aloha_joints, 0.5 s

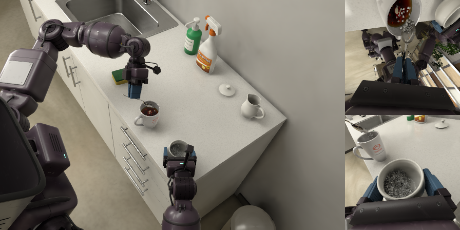R joints 62 52 0 127 -108 61 -2, 698 -146 69, 52 78 -35, 83 -56 0, 88. L joints 138 72 -77 99 -36 85 54, 658 98 181, -41 -48 -78, 0 -85 52, 7. Torso joints 68. Camera 295 -503 1015, 41 43 -80, 80 -59 9
[2.409, 1.264, -1.341, 1.733, -0.629, 1.490, 0.936, 0.07, 1.088, 0.911, -0.002, 2.221, -1.887, 1.069, -0.040, 0.94, 0.068]

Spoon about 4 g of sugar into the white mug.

[2.322, 1.232, -1.343, 1.572, -0.342, 1.586, 0.887, 0.00, 1.094, 0.913, 0.002, 2.225, -1.885, 1.072, -0.035, 0.83, 0.067]
